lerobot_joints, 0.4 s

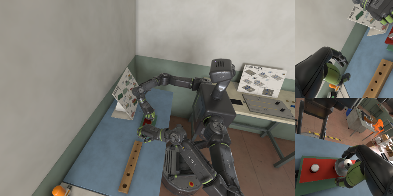R joints 87 10 -83 68 122 -93 -86, 431 30 967, -1 0 -100, -84 54 1, 63, tips 15 8 124, 24 86 126, 6 86 125, -10 40 66, -21 39 59. L joints 90 92 -67 134 77 -55 13, 422 309 1102, 43 10 -90, -79 52 -32, 24, tips 15 -27 124, 24 -66 125, 6 -67 125, -10 -41 66, -21 -39 60. Torso joints 397. Base. Camera 363 718 1758, 10 -75 -66, -98 -18 6
{"right_j1.pos": 86.9, "right_j2.pos": 9.9, "right_j3.pos": -83.3, "right_j4.pos": 68.5, "right_j5.pos": 122.4, "right_j6.pos": -92.9, "right_j7.pos": -86.3, "right_grip.pos": 66, "right_thumb_x.pos": 14.6, "right_thumb_y.pos": 7.7, "right_thumb_z.pos": 124.2, "right_index_x.pos": 23.8, "right_index_y.pos": 85.9, "right_index_z.pos": 125.6, "right_middle_x.pos": 6.2, "right_middle_y.pos": 86.0, "right_middle_z.pos": 124.9, "right_ring_x.pos": -9.7, "right_ring_y.pos": 40.4, "right_ring_z.pos": 65.9, "right_little_x.pos": -21.5, "right_little_y.pos": 38.5, "right_little_z.pos": 59.0, "left_j1.pos": 89.8, "left_j2.pos": 92.1, "left_j3.pos": -67.0, "left_j4.pos": 134.2, "left_j5.pos": 76.5, "left_j6.pos": -55.0, "left_j7.pos": 13.1, "left_grip.pos": 25, "left_thumb_x.pos": 15.0, "left_thumb_y.pos": -27.3, "left_thumb_z.pos": 124.2, "left_index_x.pos": 24.2, "left_index_y.pos": -65.9, "left_index_z.pos": 125.4, "left_middle_x.pos": 6.3, "left_middle_y.pos": -66.8, "left_middle_z.pos": 125.2, "left_ring_x.pos": -9.7, "left_ring_y.pos": -40.5, "left_ring_z.pos": 66.4, "left_little_x.pos": -21.0, "left_little_y.pos": -39.4, "left_little_z.pos": 59.6, "t1.pos": 397.0, "forward.pos": 0.0, "left.pos": 0.0, "turn_left.pos": 0.0}

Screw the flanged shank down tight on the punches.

{"right_j1.pos": 86.9, "right_j2.pos": 10.0, "right_j3.pos": -83.3, "right_j4.pos": 68.7, "right_j5.pos": 122.4, "right_j6.pos": -92.8, "right_j7.pos": -86.2, "right_grip.pos": 55, "right_thumb_x.pos": 14.7, "right_thumb_y.pos": 13.7, "right_thumb_z.pos": 124.2, "right_index_x.pos": 23.8, "right_index_y.pos": 81.9, "right_index_z.pos": 125.6, "right_middle_x.pos": 6.2, "right_middle_y.pos": 81.0, "right_middle_z.pos": 124.9, "right_ring_x.pos": -9.7, "right_ring_y.pos": 40.5, "right_ring_z.pos": 65.7, "right_little_x.pos": -21.2, "right_little_y.pos": 38.5, "right_little_z.pos": 59.1, "left_j1.pos": 89.8, "left_j2.pos": 92.1, "left_j3.pos": -67.0, "left_j4.pos": 134.2, "left_j5.pos": 76.5, "left_j6.pos": -55.0, "left_j7.pos": 13.1, "left_grip.pos": 25, "left_thumb_x.pos": 15.0, "left_thumb_y.pos": -27.0, "left_thumb_z.pos": 124.2, "left_index_x.pos": 24.2, "left_index_y.pos": -66.4, "left_index_z.pos": 125.5, "left_middle_x.pos": 6.3, "left_middle_y.pos": -67.5, "left_middle_z.pos": 125.3, "left_ring_x.pos": -9.8, "left_ring_y.pos": -40.6, "left_ring_z.pos": 65.6, "left_little_x.pos": -20.7, "left_little_y.pos": -39.4, "left_little_z.pos": 59.8, "t1.pos": 397.0, "forward.pos": 0.0, "left.pos": -0.1, "turn_left.pos": 0.0}
